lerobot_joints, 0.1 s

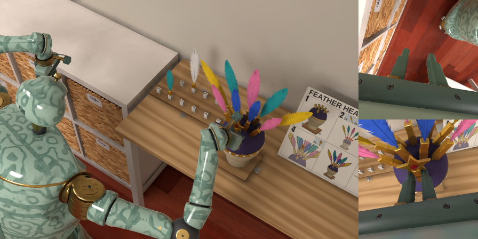R joints 87 66 -37 102 100 -94 -134, 646 -389 257, 73 14 -67, 19 -98 0, 13. L joints 118 79 -74 137 159 -133 47, 376 317 165, 0 0 -100, -88 -47 0, 34. Torso joints 150. Base. Camera -151 -930 1546, 43 44 -79, 71 -70 0
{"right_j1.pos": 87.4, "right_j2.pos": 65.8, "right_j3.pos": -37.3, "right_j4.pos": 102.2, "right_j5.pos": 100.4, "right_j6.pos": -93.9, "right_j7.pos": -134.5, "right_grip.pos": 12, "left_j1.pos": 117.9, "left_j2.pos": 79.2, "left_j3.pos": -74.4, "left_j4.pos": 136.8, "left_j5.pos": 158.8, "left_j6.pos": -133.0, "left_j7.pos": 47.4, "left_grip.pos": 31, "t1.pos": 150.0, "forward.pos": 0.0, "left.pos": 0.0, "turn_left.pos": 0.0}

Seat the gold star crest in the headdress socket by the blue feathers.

{"right_j1.pos": 84.6, "right_j2.pos": 66.1, "right_j3.pos": -37.4, "right_j4.pos": 102.6, "right_j5.pos": 98.7, "right_j6.pos": -91.3, "right_j7.pos": -135.5, "right_grip.pos": 0, "left_j1.pos": 117.9, "left_j2.pos": 79.0, "left_j3.pos": -74.4, "left_j4.pos": 136.6, "left_j5.pos": 158.9, "left_j6.pos": -133.1, "left_j7.pos": 47.5, "left_grip.pos": 31, "t1.pos": 149.5, "forward.pos": 0.2, "left.pos": -0.1, "turn_left.pos": 0.0}
